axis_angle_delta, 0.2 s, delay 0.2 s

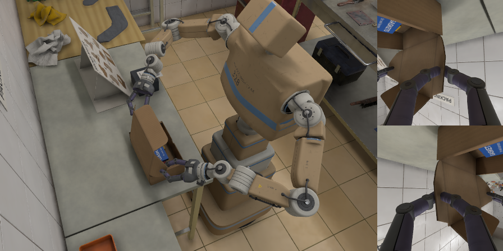R 536 -148 159, 66 64 -40, -70 72 0, 0, tips 0 -8 145, 0 6 145. L 530 152 160, 68 -62 -40, 68 74 1, 0, tips 0 9 145, 0 -5 146. Base. Camera 741 679 1189, -30 -52 -80, -90 44 5

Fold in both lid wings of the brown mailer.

right position: -2.3 2.8 -0.4; rotation: 0.32 -0.38 -0.87 12.9; gripper: 0.0; thumb: 0.0 2.0 -1.1; index: 0.0 -2.6 -1.6
left position: -2.2 -3.0 -0.4; rotation: -0.30 -0.36 0.88 13.5; thumb: 0.0 -2.0 -1.1; index: 0.0 2.8 -1.8
base: 0.0 0.0 0.0
